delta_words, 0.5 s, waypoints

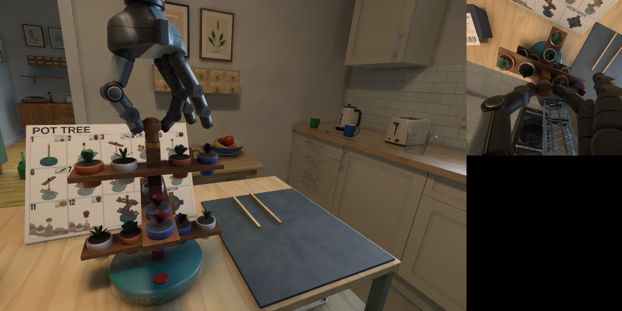R -143 71 419, 1 100 -1, 75 0 66, 29, tips 0 -27 175, 30 99 175, 0 25 178, -30 99 175. Camera 399, 2 29 96, 100 -5 0

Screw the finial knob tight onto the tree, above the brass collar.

R down 1 near 1 tipaway 1 cw 53 tipright 1 close 15t500509497i500500500m500486496r500500500
